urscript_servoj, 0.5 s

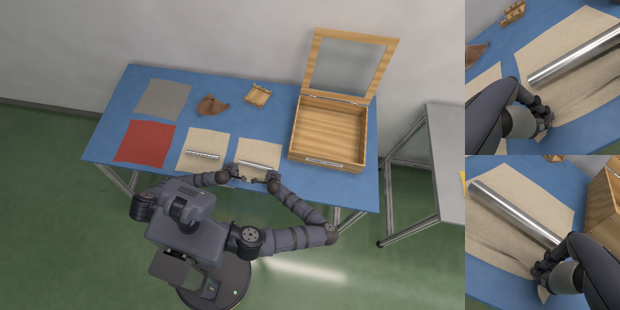R joints 65 64 -91 122 35 -53 72, 480 -207 865, -1 12 -99, 99 11 1, 0, tips 14 43 124, 24 48 125, 6 49 124, -10 40 58, -21 40 53. L joints 35 11 -62 112 3 -100 72, 459 -31 867, 2 -12 -99, -99 -11 0, 0, tips 15 -42 125, 24 -48 125, 6 -54 126, -10 -40 59, -21 -40 54. Torso joints 702. Base. Camera -147 -277 2341, 43 18 -88, 33 -94 -4
servoj([1.1392, 1.1108, -1.5844, 2.1353, 0.6055, -0.9296, 1.2573]) # right
rq_move(255) # right
set_thumb([0.014, 0.043, 0.124]) # right
set_index([0.024, 0.048, 0.125]) # right
set_middle([0.006, 0.049, 0.124]) # right
set_ring([-0.010, 0.040, 0.058]) # right
set_little([-0.021, 0.040, 0.053]) # right
servoj([0.6077, 0.1893, -1.0812, 1.9585, 0.0575, -1.7407, 1.2652]) # left
rq_move(255) # left
set_thumb([0.015, -0.042, 0.125]) # left
set_index([0.024, -0.048, 0.125]) # left
set_middle([0.006, -0.054, 0.126]) # left
set_ring([-0.010, -0.040, 0.059]) # left
set_little([-0.021, -0.040, 0.054]) # left
set_torso([0.702])
set_base([0.000, 0.000, 0.0000])

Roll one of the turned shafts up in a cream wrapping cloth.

servoj([1.1607, 1.1147, -1.5748, 2.1421, 0.6452, -0.9498, 1.2350]) # right
set_thumb([0.017, 0.064, 0.115]) # right
set_index([0.020, 0.037, 0.120]) # right
set_middle([0.005, 0.041, 0.120]) # right
set_ring([-0.010, 0.043, 0.056]) # right
set_little([-0.021, 0.041, 0.051]) # right
servoj([0.6242, 0.1810, -1.0629, 1.9628, 0.0763, -1.7648, 1.2500]) # left
set_thumb([0.017, -0.064, 0.116]) # left
set_index([0.021, -0.039, 0.121]) # left
set_middle([0.005, -0.042, 0.120]) # left
set_ring([-0.010, -0.042, 0.056]) # left
set_little([-0.021, -0.041, 0.052]) # left
